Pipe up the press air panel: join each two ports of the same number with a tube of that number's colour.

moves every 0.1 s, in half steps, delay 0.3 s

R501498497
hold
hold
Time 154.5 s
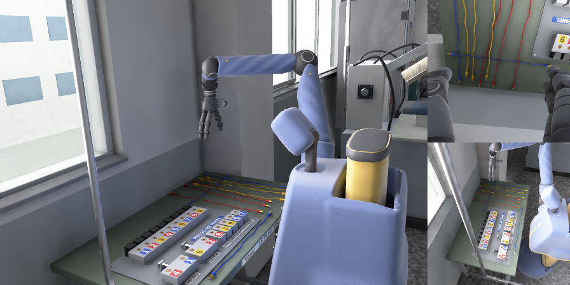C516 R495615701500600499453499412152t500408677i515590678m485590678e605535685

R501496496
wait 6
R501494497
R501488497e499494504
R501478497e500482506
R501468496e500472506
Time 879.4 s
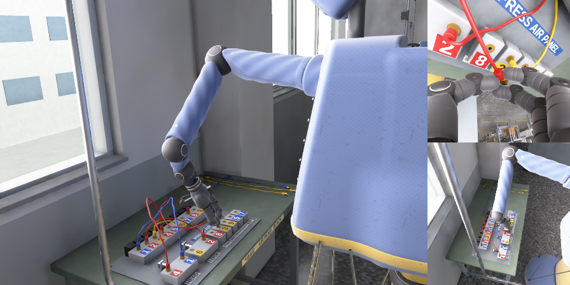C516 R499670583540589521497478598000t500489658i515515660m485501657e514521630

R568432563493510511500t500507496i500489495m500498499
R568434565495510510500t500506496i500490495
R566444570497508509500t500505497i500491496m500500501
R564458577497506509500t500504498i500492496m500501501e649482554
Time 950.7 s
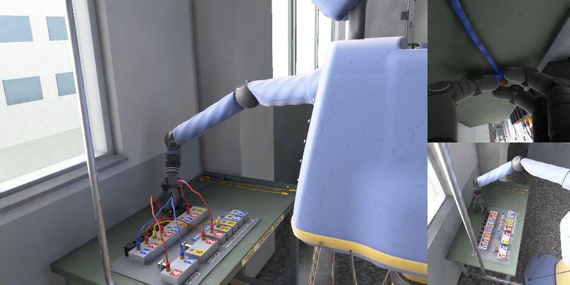C516 R439695647492584446584477451000t500488657i515517658m485501656e538563650

Rt500490501i500512502m500513503
Rt500492502i500506502m500508503
Rt500494502i500498500
Rt500495503i500493500m500503501
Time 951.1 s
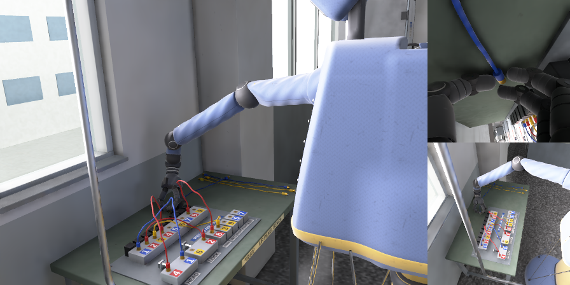C516 R439695647491584446584477451016t500481657i515526659m485514658e539563651

Rt500495503i500492500
Rt500496503m500501500
hold
Rt500497503
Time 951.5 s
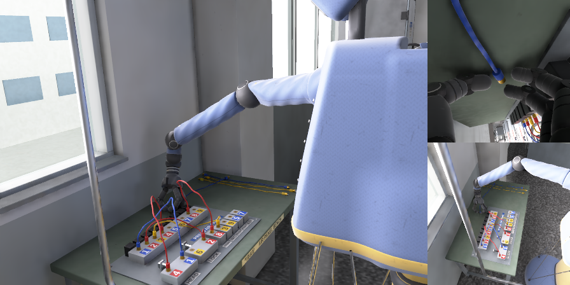C516 R439695647491584446584477451023t500477657i515525660m485520660e539563651

R501500497t500501500i500498499m500498499
R501498497t500504499i500496499m500496499
R502498499t500500501i500499500m500501500
R503500497t500500501i500501500
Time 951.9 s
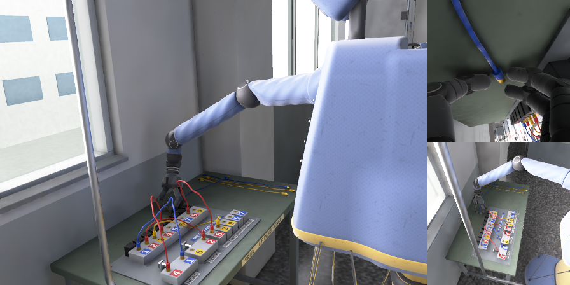C516 R439695647491584446584478450021t500477658i515521660m485520660e539562651

R503502497m500502501
Rt500498502i500502501
hold
hold
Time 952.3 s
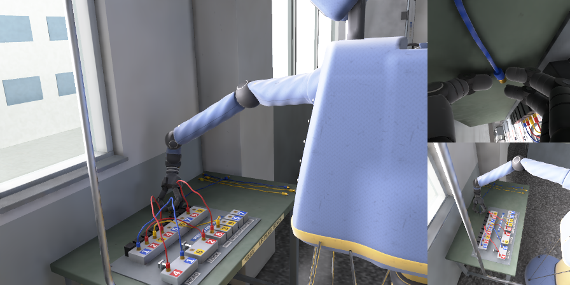C516 R439695647491584446584477451018t500479658i515520660m485520660e539563651

Rt500504501i500496501m500495500
hold
Rt500504500i500495500m500495500
Rt500504500i500495500m500495500
Ri500495500m500495500
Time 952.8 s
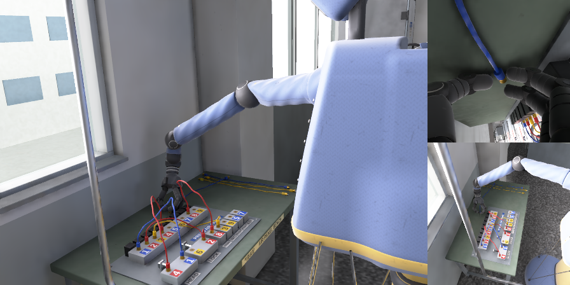C516 R439695647491584446584477451014t500482659i515520660m485517660e539563651

Rt500503500i500495500m500495500
Rt500503500i500495500m500495500
Rt500504500i500495500m500495500
Rt500504500i500495500
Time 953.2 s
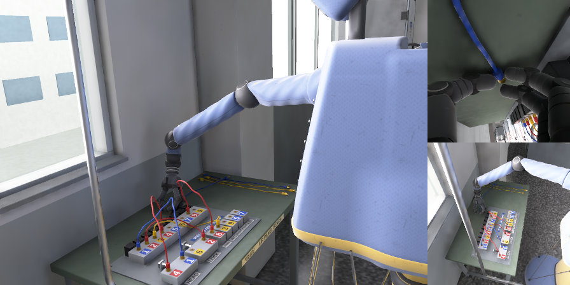C516 R439695647492584446584476450007t500486659i515518660m485512660e538563650

Rt500499499i500500501m500500499
Rt500507495i500493497m500494496
Rt500515489i500486493m500488492
Rt500520485i500481490m500484490
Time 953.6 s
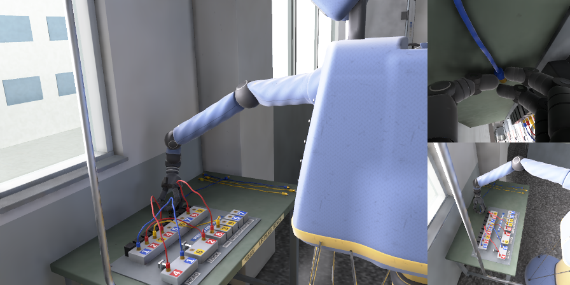C516 R439695647492584446584476450001t500488659i515517660m485507660e538563650

Ri500480490
Rt500518487i500479490m500488493
hold
hold
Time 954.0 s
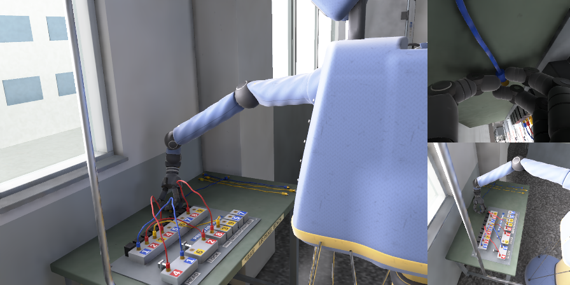C516 R439695647492584446584476450000t500491657i515517659m485501656e538563650

Rt500518487i500478489
hold
R501494497t500516490i500481492m500491495
R501480496503498501500t500513492i500483493m500493496
R495456491509494501500t500511493i500485494m500495497
R488430483519488500500t500508494i500488494m500497498
R480422469532478501500t500507496i500490496m500498499
